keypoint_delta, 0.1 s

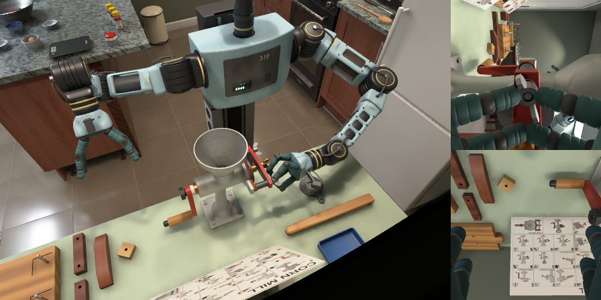R -321 540 439, 19 87 -46, 92 0 38, 112, tips 19 -66 131, 19 66 131, -19 66 131, -19 -66 131. L 85 664 466, -93 0 -37, 0 -100 1, 10, tips 19 15 108, 19 -12 108, -19 -5 108, -19 6 108. Base. Camera 832, -4 76 65, 100 5 0

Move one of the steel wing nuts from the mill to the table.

R500500500t500500500i500500500m500500500r500500500 L502492498503512492496487509t500494496i500508495m500507495r500493495 B500500500
